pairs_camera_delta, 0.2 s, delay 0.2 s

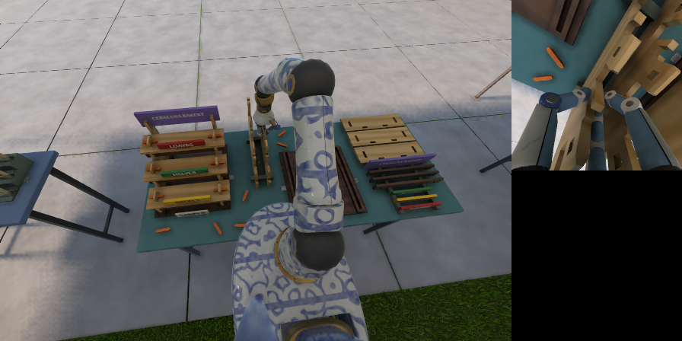R 34 -177 906, 1 50 87, -99 11 -6, 5, tips 0 -17 146, 3 5 145, -7 5 144. Base. Head -7 60. Camera 849, 0 -50 -87

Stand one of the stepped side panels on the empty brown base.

position x=+0 y=-3 z=-6 rotation rx=+0.0 ry=+0.0 rz=+0.0 grip=+25 thumb thumb_x=+0 thumb_y=+29 thumb_z=-18 index index_x=-30 index_y=-20 index_z=-31 middle middle_x=+30 middle_y=-18 middle_z=-28 | base forward=+0 left=+0 turn_left=+0.0
